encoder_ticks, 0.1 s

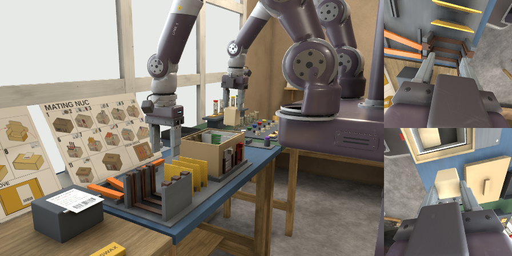R joints -1 17 24 100 0 35 -94, 450 -184 210, 7 0 -100, 99 8 7, 52. L joints 15 22 26 106 1 26 -101, 402 277 150, 0 -1 -100, -100 -8 0, 56. Torso joints 758. Base. Camera -120 855 379, 58 -78 -21, -80 -60 -1
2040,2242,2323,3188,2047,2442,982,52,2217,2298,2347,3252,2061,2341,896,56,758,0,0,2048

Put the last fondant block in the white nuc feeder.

1950,2211,2320,3199,2029,2419,1087,42,2218,2298,2347,3252,2061,2340,895,56,758,0,0,2048
